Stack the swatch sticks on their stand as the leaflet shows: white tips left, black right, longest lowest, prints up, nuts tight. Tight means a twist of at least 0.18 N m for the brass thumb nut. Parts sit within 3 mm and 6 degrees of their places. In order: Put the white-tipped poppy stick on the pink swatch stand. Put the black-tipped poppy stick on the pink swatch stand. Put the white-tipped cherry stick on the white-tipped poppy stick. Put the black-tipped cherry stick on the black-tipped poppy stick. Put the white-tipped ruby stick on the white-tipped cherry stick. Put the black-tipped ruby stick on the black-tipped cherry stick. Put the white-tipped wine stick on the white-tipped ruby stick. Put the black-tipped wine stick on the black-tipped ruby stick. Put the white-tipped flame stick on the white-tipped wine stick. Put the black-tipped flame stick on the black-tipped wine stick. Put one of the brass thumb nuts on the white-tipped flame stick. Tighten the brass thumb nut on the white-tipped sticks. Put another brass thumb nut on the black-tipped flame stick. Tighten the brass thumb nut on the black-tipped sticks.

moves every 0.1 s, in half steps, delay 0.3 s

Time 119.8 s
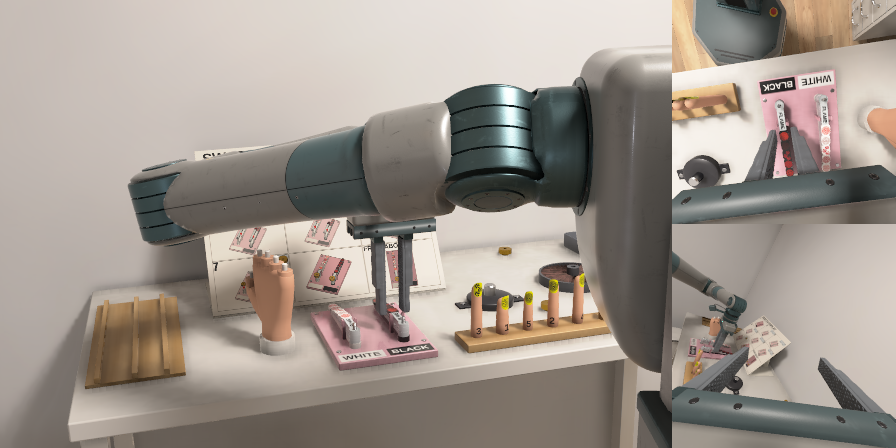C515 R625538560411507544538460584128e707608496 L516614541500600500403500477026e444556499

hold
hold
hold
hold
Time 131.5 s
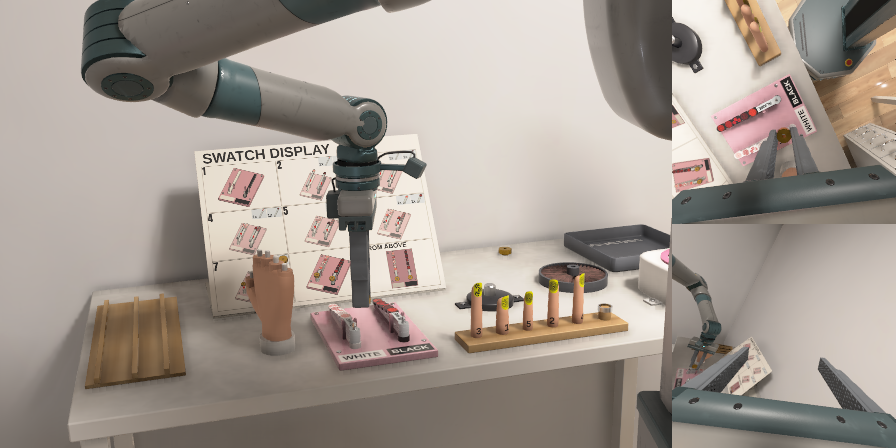C515 R625483560411507544538460584128e708552495 L503606527500600500492500400024e439507483

hold
hold
L503498498
hold
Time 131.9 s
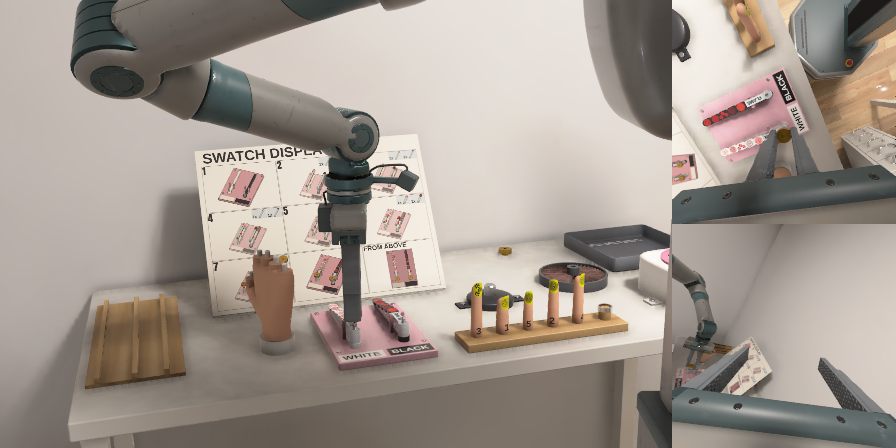C515 R625483560411507544538460584128e708552495 L500608524499600501495501400024e437506480

L503500498
L504504499
L503508500
L503510500
L502510499
L502510499
L502510499
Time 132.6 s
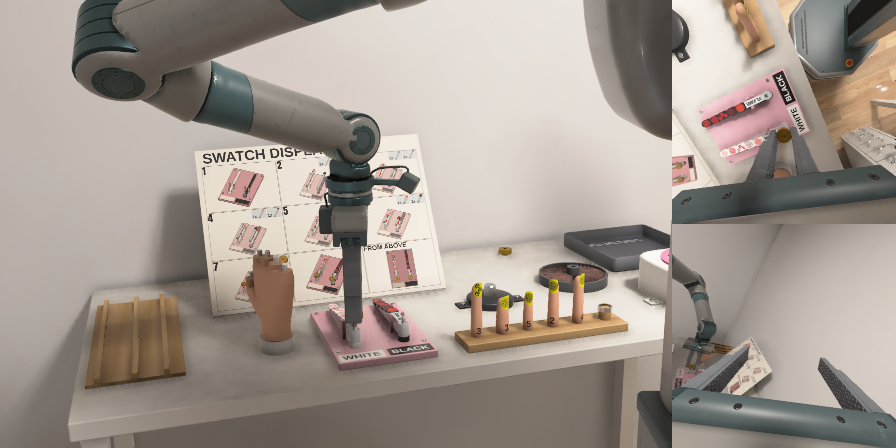C515 R625483560411507544538460584128e708552495 L501609524499600501495501400024e437507480

L502508499
hold
hold
hold
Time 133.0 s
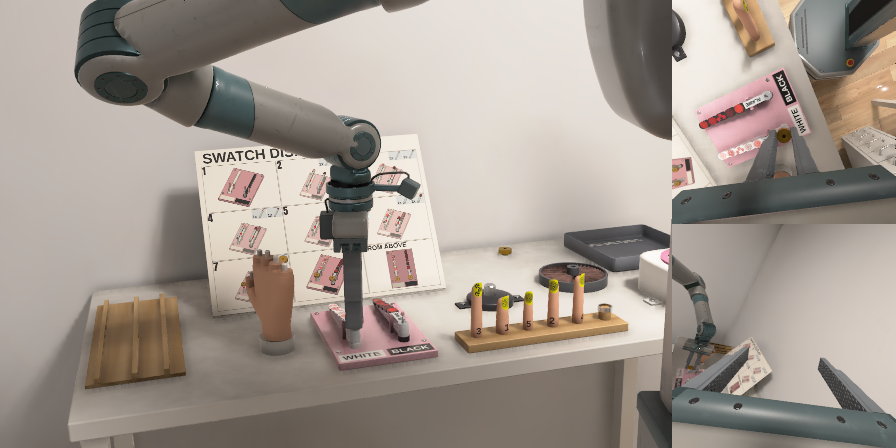C515 R625483560411507544538460584128e708552495 L501612524499600501495501400024e438508480

L502502499500544500500
L502504499500586500500e503494510
L502502499500620500500
L502502499498632501500
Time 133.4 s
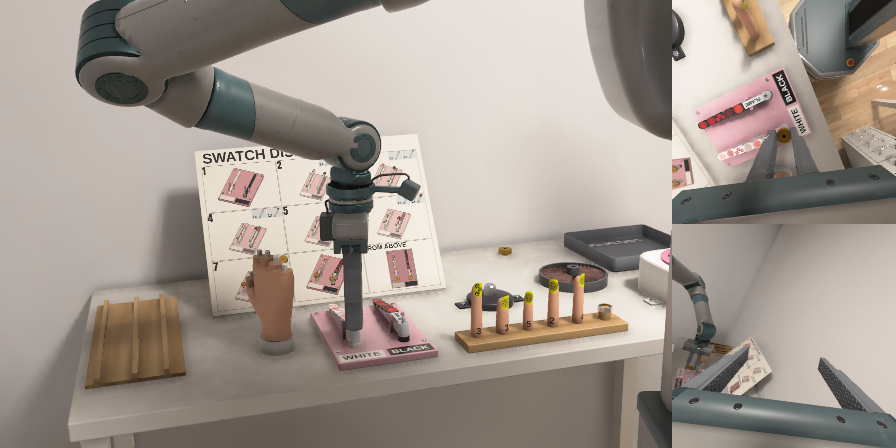C515 R625483560411507544538460584128e708552495 L501612524499600500495500400024e438508480

L502502499498636501500
L502502499498636501500
L502502499500636500500
L502502499500636500500
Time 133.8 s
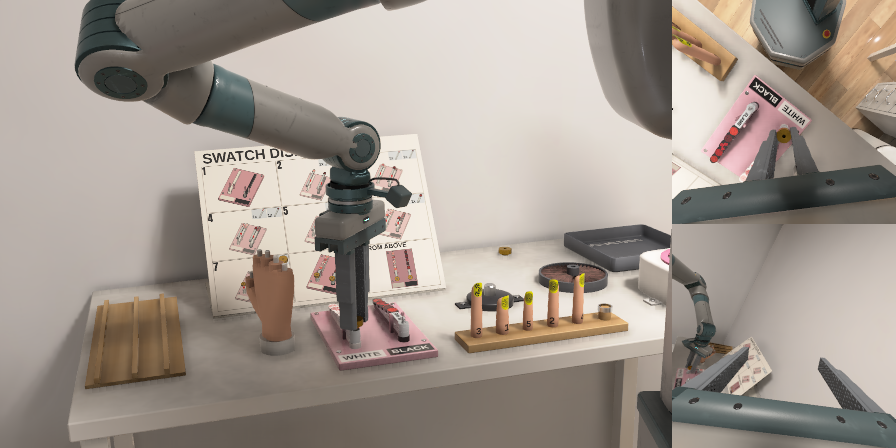C515 R625483560411507544538460584128e708552495 L501612524499600501442500419024e438506482

L502502499500638500500
L502502499498638501500e504494515
L502502499500636503500
L502502499500636503500
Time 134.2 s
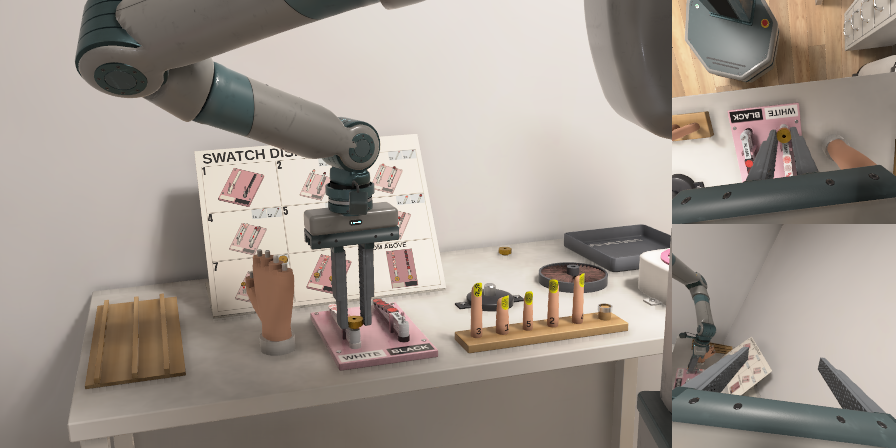C515 R625483560411507544538460584128e708552495 L501612524500600501401500484024e438505482

L502502499500636500500
L502502499500638500500
L502502499500638500500
L502502499501638502500
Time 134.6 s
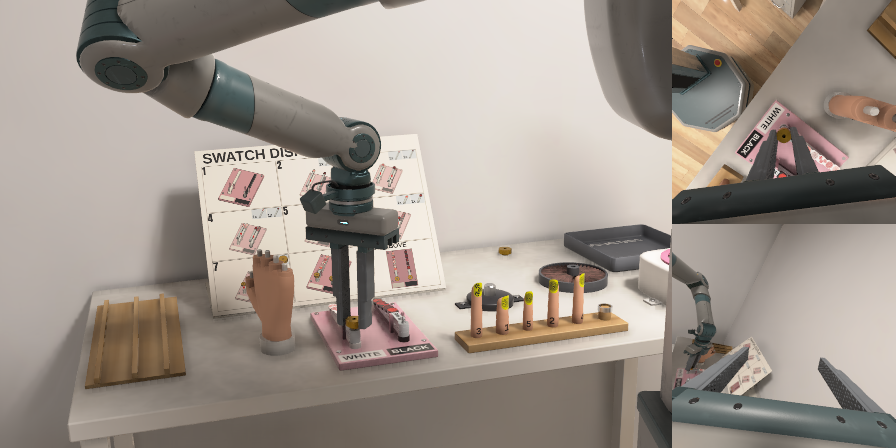C515 R625483560411507544538460584128e708552495 L501612524499600500419499558024e438504484

L502502499500636503500e504492515
L502502499500636503500
L502502499498636501500
L502502499498636501500
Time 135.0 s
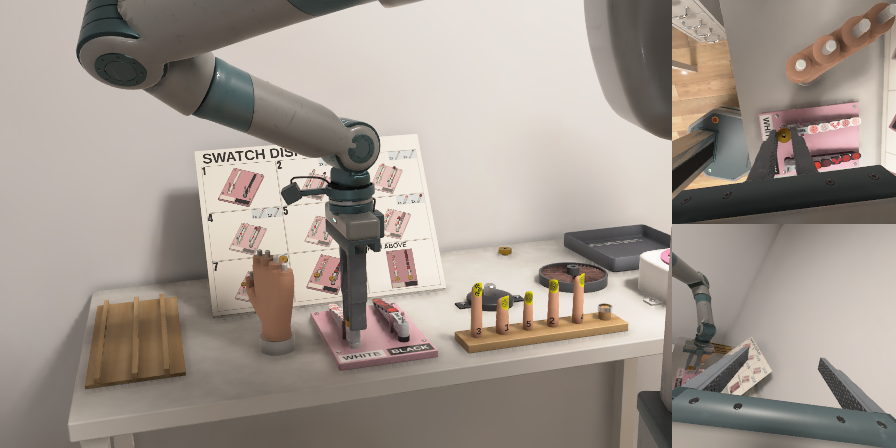C515 R625483560411507544538460584128e708552495 L501612524500600500485500599023e438503485

L502502499500636500500
L502502499500638500500
L502502499500638500500
L503502500500638500500
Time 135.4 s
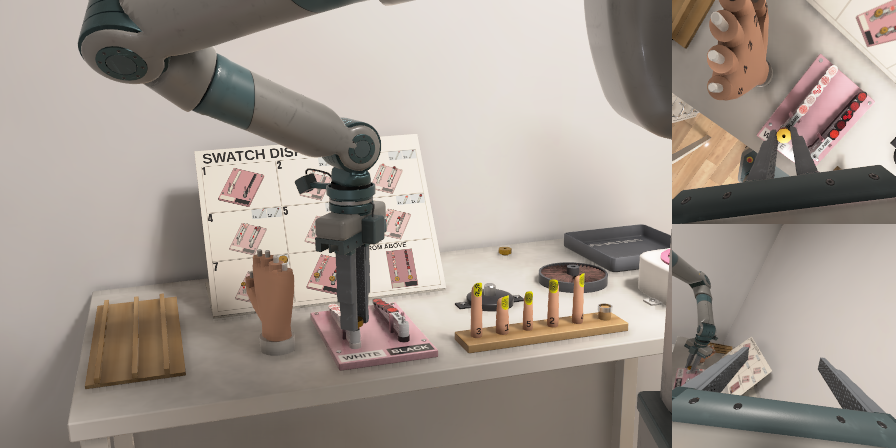C515 R625483560411507544538460584128e708552495 L501612524499600500559500581023e439502486

L503502500498636501500e504494515
L503502500498630501500
L503502500500592500500
L503502500500552500500
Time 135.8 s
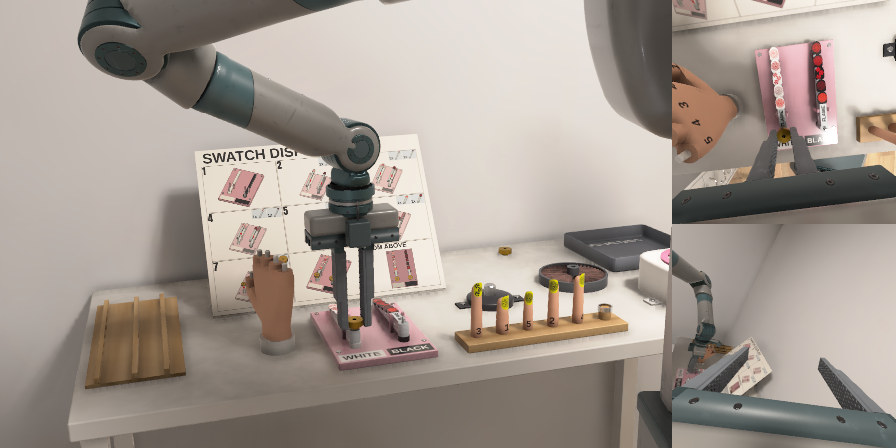C515 R625483560411507544538460584128e708552495 L501612524499600501599500515023e439501487

hold
hold
hold
hold
